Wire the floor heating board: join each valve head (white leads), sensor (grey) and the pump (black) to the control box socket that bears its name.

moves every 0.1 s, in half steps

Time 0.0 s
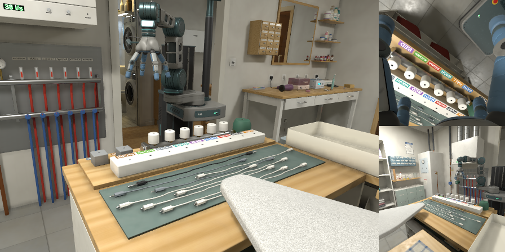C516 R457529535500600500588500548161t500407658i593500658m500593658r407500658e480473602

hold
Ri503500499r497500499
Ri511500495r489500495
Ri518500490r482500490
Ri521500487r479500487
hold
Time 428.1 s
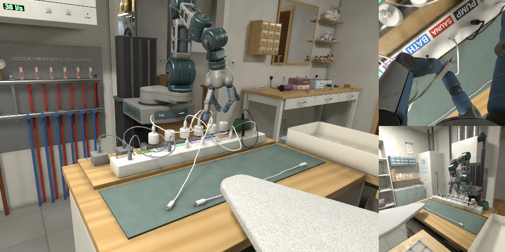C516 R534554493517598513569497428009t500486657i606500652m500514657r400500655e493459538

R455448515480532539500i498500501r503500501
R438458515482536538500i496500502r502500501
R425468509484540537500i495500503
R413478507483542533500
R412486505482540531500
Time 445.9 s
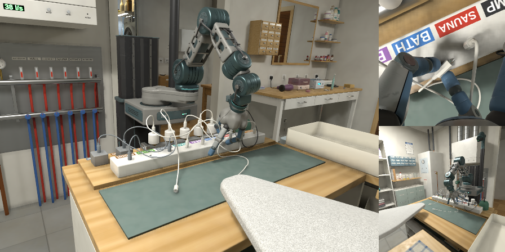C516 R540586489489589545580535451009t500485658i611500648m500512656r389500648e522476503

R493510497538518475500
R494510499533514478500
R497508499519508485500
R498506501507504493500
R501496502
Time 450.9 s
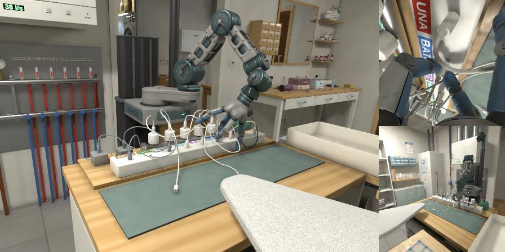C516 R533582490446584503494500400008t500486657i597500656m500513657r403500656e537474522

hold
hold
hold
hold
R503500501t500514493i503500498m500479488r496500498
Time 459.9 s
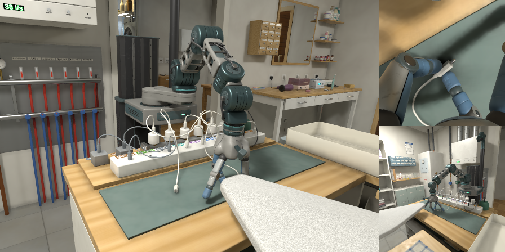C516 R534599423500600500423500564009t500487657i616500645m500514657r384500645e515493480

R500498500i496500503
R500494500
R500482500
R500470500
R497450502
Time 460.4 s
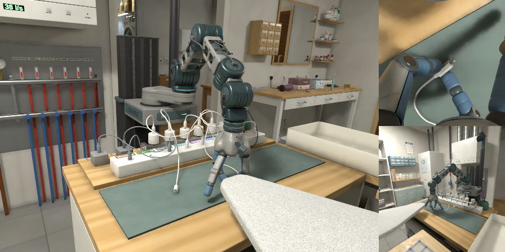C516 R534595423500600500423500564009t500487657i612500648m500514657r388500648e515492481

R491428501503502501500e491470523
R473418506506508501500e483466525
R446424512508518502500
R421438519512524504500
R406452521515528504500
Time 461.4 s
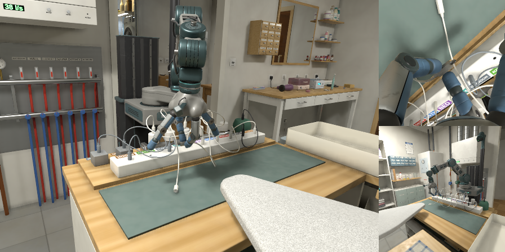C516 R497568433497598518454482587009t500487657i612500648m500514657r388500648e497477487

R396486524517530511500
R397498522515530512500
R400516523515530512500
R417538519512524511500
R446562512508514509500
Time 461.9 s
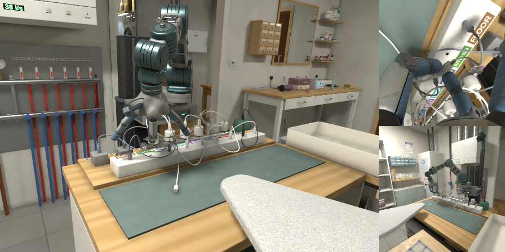C516 R472570439496595532480468593009t500487657i612500648m500514657r388500648e487478482

R476568507504506507500
R492558503
R498544501
R500532500
R502522499
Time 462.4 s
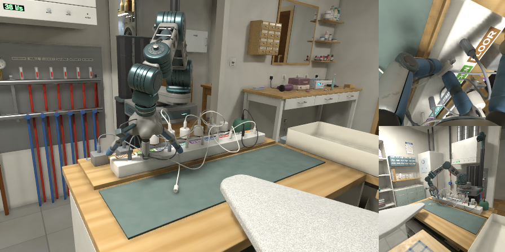C516 R468584440494594534483465592009t500487657i612500648m500514657r388500648e485484477

R500516500
R499512503498500504500
R501508504496496512500
R503510505497492524500
R507510503495488532500
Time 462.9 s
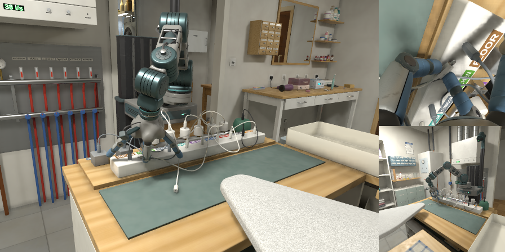C516 R468586440485594532484466593009t500487656i612500648m500515657r388500648e489485477

R508510504493484540500
R506508506492482546500
R506508506493482548500
R505508504493484543500
R502508503495488532500
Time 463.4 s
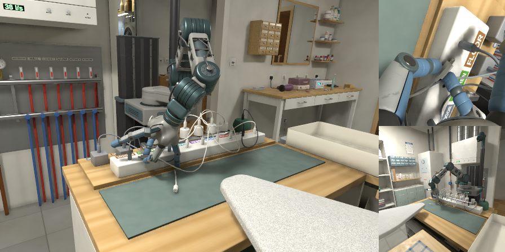C516 R469587441448582521484466593010t500486657i612500648m500515656r388500647e506489478

hold
R497500499499498506500
R499488498
R501484497
R502488499
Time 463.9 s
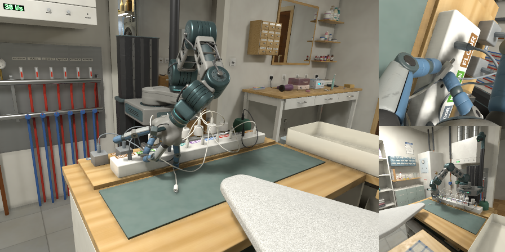C516 R469585440441579519484466593010t500486657i612500648m500515657r388500647e509490478

hold
hold
hold
hold
hold
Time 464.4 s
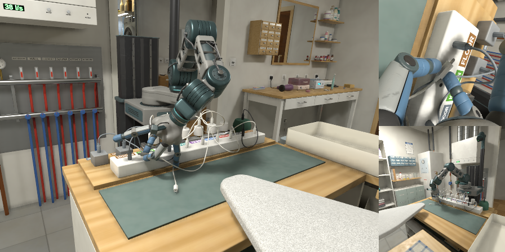C516 R470584440441579519484466593010t500486657i612500648m500515657r388500647e509489478

R497474499484494494500t500504498i498500501m500492497r503500502
R496448498466490489500t500505498i496500502m500492496r505500503
R500428500458488484500i494500504m500492496r506500504
R506426494461488480500i493500504r506500504
R520424480473488477500i492500504r506500504
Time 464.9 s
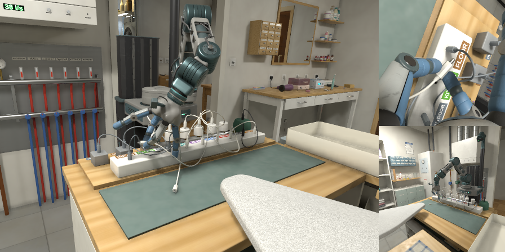C516 R470572439449586492474493596009t500486657i606500652m500514657r394500651e506473498

R536422471488486474500i495500503r507500504
R553430465503482472500i495500503r507500503
R566444466513478470500
R578456472518476469500
R587464483519474471500
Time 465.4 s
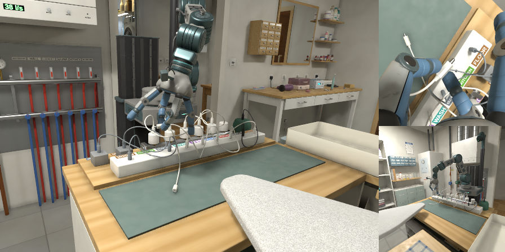C516 R485555431475596487458501591009t500486657i599500656m500514657r402500655e501467505

R594472497517476475500
R600480513516478480500
R604484522514480481500
R605488529512482485500
R603492535510482486500
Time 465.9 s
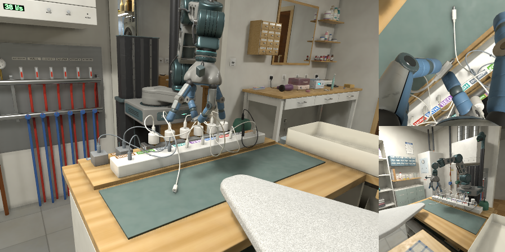C516 R512549434493600496441499581009t500486657i598500656m500514657r402500655e504467505

R603494540508482487500
R601494544506482491500
R599494547504482495500
R595496557502480499500
R589496566502480499500
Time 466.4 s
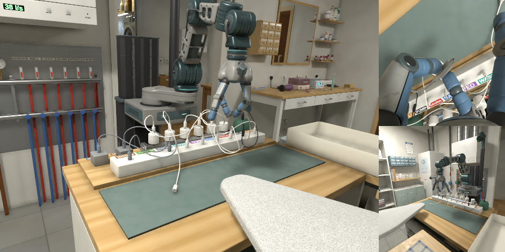C516 R538548446499600500428500569009t500486657i598500656m500514657r402500655e512467511

R582496573502480499500
R576496579501480497500
R570498583499482498500
R564498589500482500500
R555498593502482499500
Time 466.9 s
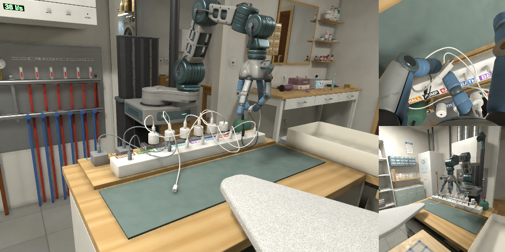C516 R558547468500600500417500555009t500486657i598500656m500514657r402500655e517464525

R544500598502482499500
R526502605504484499500
R514504608506486498500
R500506605509488496500
R488508604511490495500
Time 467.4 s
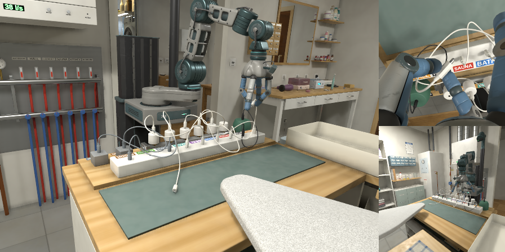C516 R565548495502600503410500543009t500486657i598500656m500514657r402500655e515461541

R472510603513490494500
R460512599516490494500
R446518589522490493500
R439526579526490492500
R437534571532490491500e482500517
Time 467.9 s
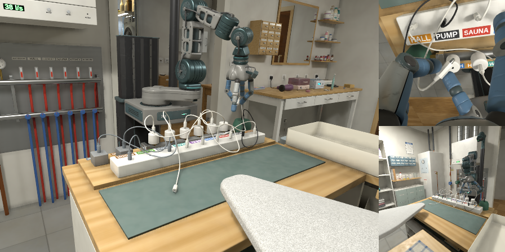C516 R554552521507598519406500535009t500486657i598500656m500514657r402500655e504459554

R442536565537492487500e502500499
R460536555543496486500e518502466
R475534545546498486500e527506432
R489538534544500487500e527514407
R498542526540500488500e523522401
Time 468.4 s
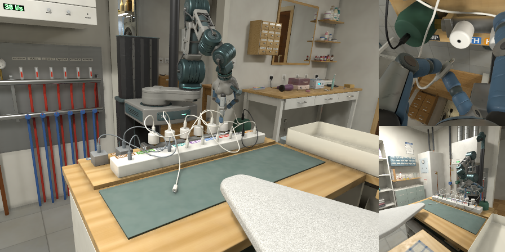C516 R545561536518583553405500531009t500487657i598500656m500514657r402500655e508460544

R500550514524500493500
R499554503
R498534501
R497512499
hold
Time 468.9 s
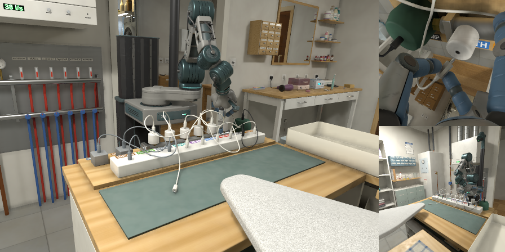C516 R545571538520576562405500531009t500487657i598500656m500514657r402500655e511465531

hold
hold
hold
R503508501t500507497i501500499m500490495
R503516501m500489495
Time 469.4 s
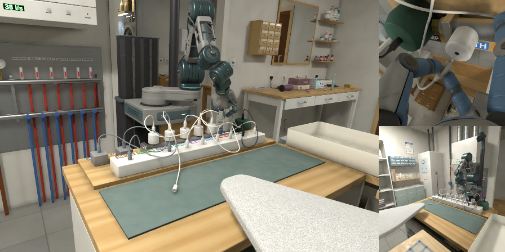C516 R546572538520577561405500531008t500487657i599500656m500514657r402500655e511465531

R502516499i500500499r500500501
R499512496i498500500m500489494
R499506496
R501502497497502499500
R498500497491502501500
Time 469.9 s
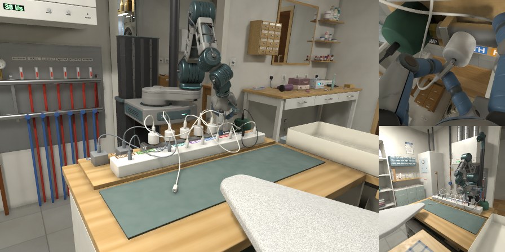C516 R546574537520577560405500532008t500487657i597500655m500514657r402500656e512466529

R497498495484500506500
R498498494480500506500e498490562
R498498494478500507500
R498498497478500507500
R498498494478500507500
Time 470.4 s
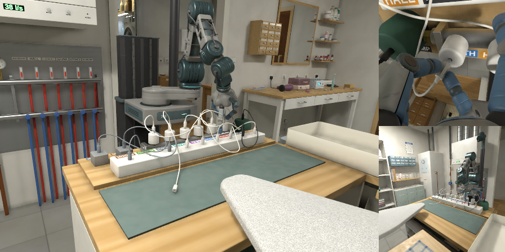C516 R545574536516588546405500532008t500487657i597500655m500514656r402500656e511463543

R498498494478500507500
R499498496481500508500
R499500498489500505500
hold
R499500498
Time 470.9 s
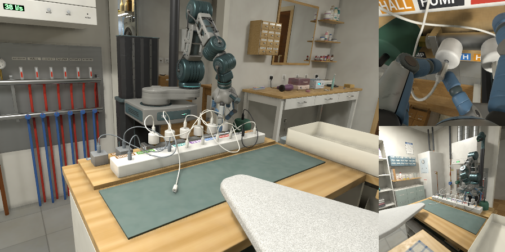C516 R545574535512593536405500532008t500487657i597500655m500514656r402500656e510461551

R499500498498500501500
hold
hold
hold
Rt500513492i504500499m500481489r497500498
R501502497t500521486m500470479r496500498
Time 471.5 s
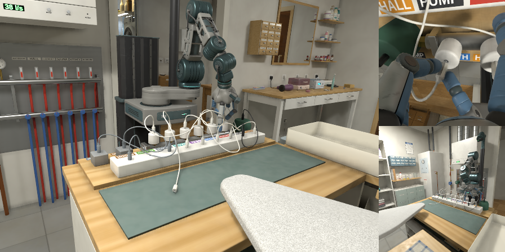C516 R545574535512593535405500532008t500487657i598500655m500513656r402500656e510461552

R499504498t500523485i502500500m500467476r498500499
R499506498i499500501m500466475r501500500
R500510500i498500501
R500512500r502500501e505508497
R500514500e506512498
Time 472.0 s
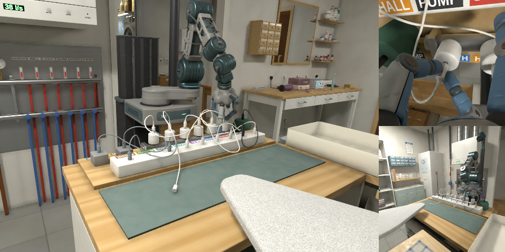C516 R545575535512593536405500532006t500488656i599500656m500513656r401500655e511462551

R500516500
hold
hold
R500502500
R500500500
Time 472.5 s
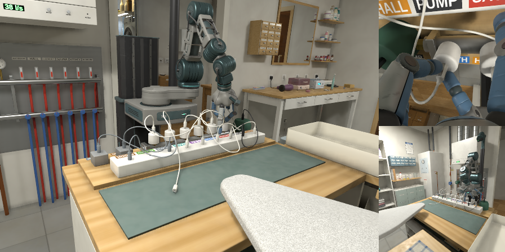C516 R545576534512593535405500532006t500488656i598500656m500513656r402500656e511463551

R500500500
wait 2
Rt500511494m500482489
Rt500499500m500499500
Rt500498500m500502500
R500500500t500497500m500503500
R500500500
hold
Rt500499500i502500499r498500499
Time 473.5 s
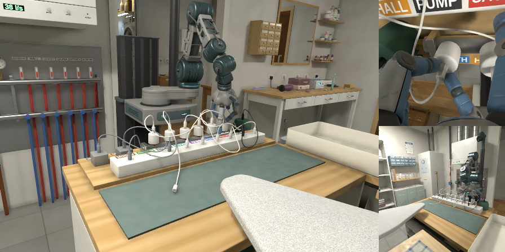C516 R545576534512593535405500532014t500484656i598500656m500517656r402500656e511462551

Rt500498500i513500492m500502500r486500492
Rt500497501i515500491m500502501r482500489
Ri515500491m500502501r483500488
R502478503t500498501i512500491r487500490
R507440507502498499500i511500491r491500493
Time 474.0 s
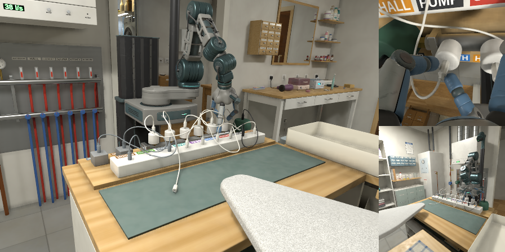C516 R545572535512593535405500532019t500481657i618500644m500519657r381500642e510462552

R510408508497498499500m500501500r494500495
R507394503494498502500
R505394497486500507500i502500498
R504400485473500510500
R500414464469498511500i501500499
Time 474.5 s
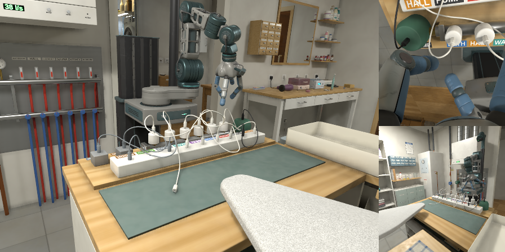C516 R546546533507598521405500531020t500481657i623500639m500520657r376500638e502459571

R490434437469496511500
R480454412474496508500
R471468402480494506500
R462478396486494504500
R458486393491494504500
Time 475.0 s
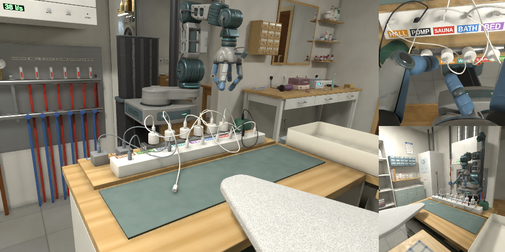C516 R539536509501600503404501526020t500481657i624500638m500520657r376500638e502459570

R457494392492494503500
R457498392495492503500
R455502393497492502500
R454506394498494501500
R453508397499494498500
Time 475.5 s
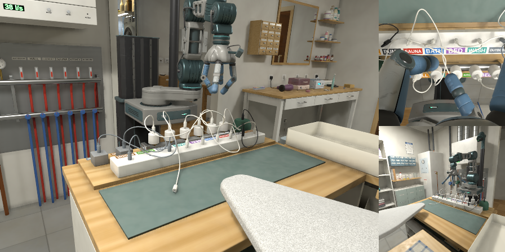C516 R527536481500600501402500520020t500481657i624500638m500520657r376500638e506459551

R453510397499492498500
R453512397498492501500e506516415
R451514398498494501500
R451518401498494501500
R450520399497494499500
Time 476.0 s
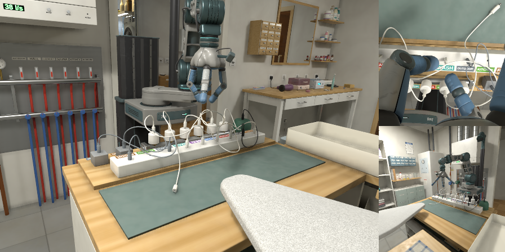C516 R514540454500600501401500513020t500481657i624500638m500520657r376500638e506463527

R452528402
R454536406497498499500
R455550410500498500500
R459564417500498500500
R462576424
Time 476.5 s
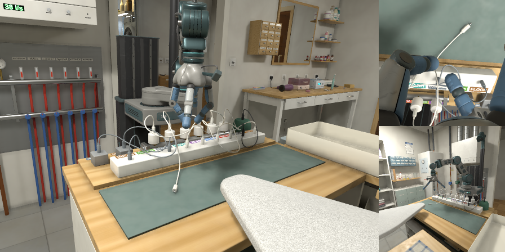C516 R502553430500600501401500511020t500481657i624500638m500520657r376500638e501471502

R466582434497498499500
R471590442
R478598452
R486604468e495552456
R493608486
